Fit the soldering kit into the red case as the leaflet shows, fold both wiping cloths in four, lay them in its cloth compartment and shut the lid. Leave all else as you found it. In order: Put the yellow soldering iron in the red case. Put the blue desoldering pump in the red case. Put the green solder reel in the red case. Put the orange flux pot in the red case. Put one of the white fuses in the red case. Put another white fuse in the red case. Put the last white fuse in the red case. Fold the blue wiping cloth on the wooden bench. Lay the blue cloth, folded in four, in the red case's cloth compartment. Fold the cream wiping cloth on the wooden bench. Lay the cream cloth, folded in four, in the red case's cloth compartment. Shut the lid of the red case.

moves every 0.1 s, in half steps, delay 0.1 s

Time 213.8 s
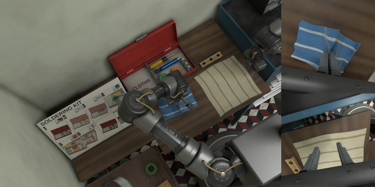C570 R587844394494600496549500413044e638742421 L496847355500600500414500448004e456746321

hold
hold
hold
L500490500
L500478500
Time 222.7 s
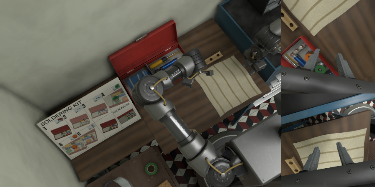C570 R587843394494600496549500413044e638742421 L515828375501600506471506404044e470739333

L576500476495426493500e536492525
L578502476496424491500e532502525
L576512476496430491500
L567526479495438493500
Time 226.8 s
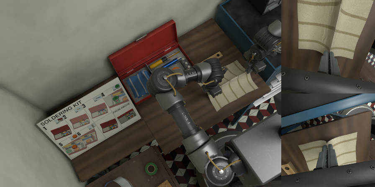C570 R589843393495600493547496412002e639741421 L540842367509600500547496412002e481751345

R502412488492500493500 L499412486491498495500
R504418472489498491500 L500418472487498495500
R501434445484498491500 L500436443483498493500e477458468
R502458420483496490500 L500458415483498490500e465476464
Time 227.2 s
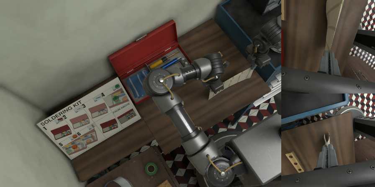C570 R589827389499599486548488413002e642731417 L540827363512599493548488413002e479742341

R501476409484496488500 L499474401483498490500
R498486414483496490500e459486491 L497486404482498492500
R489512455484498491500e461512503 L487514446483498493500
R481536501488498493500 L480538495486498492500
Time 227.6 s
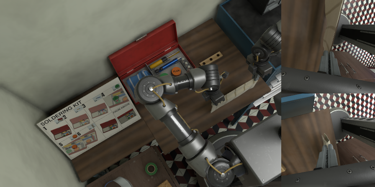C570 R588823371507596474549474417002e634727415 L539822343520596481548474416002e470740334

R476548535490500494500 L473548531490498494500
R474548550491500495500 L469546547492500498500
R472546553496500495500 L466544552494500499500
R470542557499500497500 L466544552496500500500
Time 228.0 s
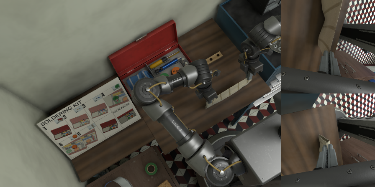C570 R582832380511594467548466419002e628737418 L533832352524594475548466419002e468749335

R467542557e469524503 L465544554
R468544560 L465544558
R468546560 L465546558
R469548558500500500500 L466546556e519518520
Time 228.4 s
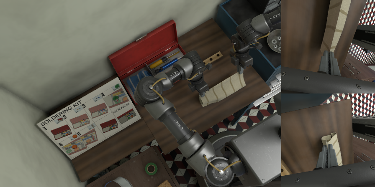C570 R575840392511594467548466419002e622742418 L526840364524594474547465419002e470754338

R471548555 L467548555e522518522
R472548553 L466548552
R474546550 L469546547
R476542546e466546499 L473542544
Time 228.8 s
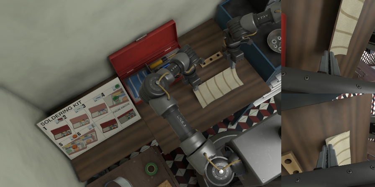C570 R569849402511594466548465419002e616748419 L520848374524594474547465419002e474757342

R481532537e475540500 L476532535
R490522526 L483522525
R497514514 L490514513
R500506504
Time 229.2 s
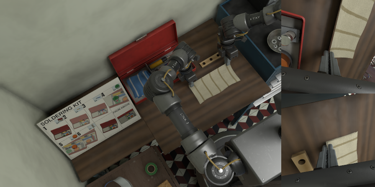C570 R565854409511594467548466419002e611755418 L517854381524594474548466419002e478761345

hold
hold
R502502504501500498510 L497502501500500500510
R499502506 L495502504
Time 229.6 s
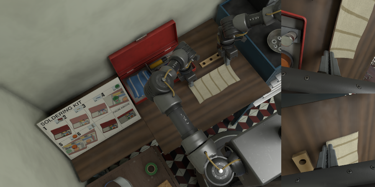C570 R565855409511594467547466419008e610755418 L516854381524594475548466419004e479762346

R493500512 L491502511
R491496516 L488496516
R491478516 L488474516
R493456512500500500505 L495450513500504500504
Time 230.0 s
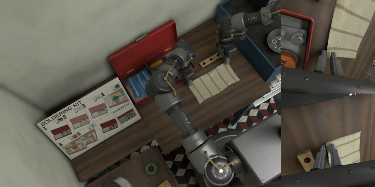C570 R564854412511594467547466419012e608755417 L514853383524594474548466419012e480761347

R502438504503500502500 L510442506504516500500
R516428493507500504520 L525448500509532500508
R540432479514500508500 L540468498513552501500
R558440466519500511526e599438508 L549490498516566500508
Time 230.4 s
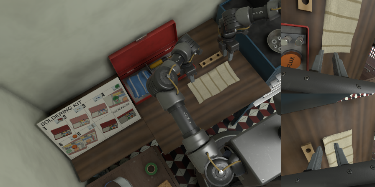C570 R567839411508596473548472417037e617744418 L518842384518595475528471408024e485751347

R567444462523500513500 L554502498519574499500
R566446461523500513523 L553504500519576499508e543470513
R560450463522500515500 L551504499519576499500e544468511
R553456468518500513509 L550502501519574499508e539474508
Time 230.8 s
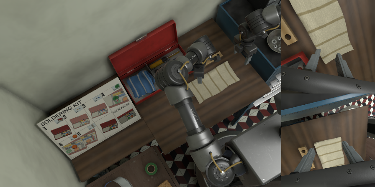C570 R581827403498599490550492414074e638732417 L530843384506598482473484405040e494745351

R539468476512500507500 L552502502520574497500e535478506
R524480486508500502500 L554502503520574497507e538476506
R510492494503500502500 L549502503517568498500
L545502502514560499500
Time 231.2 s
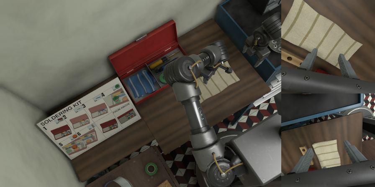C570 R587822399494600497550501413080e646728415 L541843385500600494427496431055e502740352

L534502501512542500500
L522500501507526499500
R499500497 L510500499503512499500
L503500499501504498503
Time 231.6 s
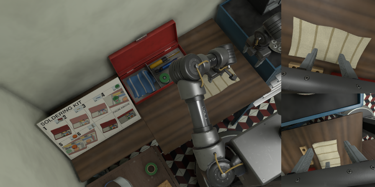C570 R587822399493600497550500413080e646728415 L546843385500600500414500449055e506739352

hold
hold
hold
hold
L498510499
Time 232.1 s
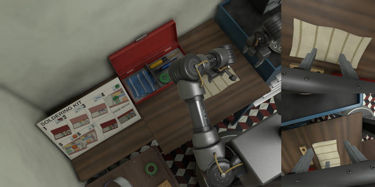C570 R587822399494600497550500413080e646728415 L546843385500600500414500450058e505739352

L497522501500498500500
L496538502500496500500
L494548503
L496546502500498500500
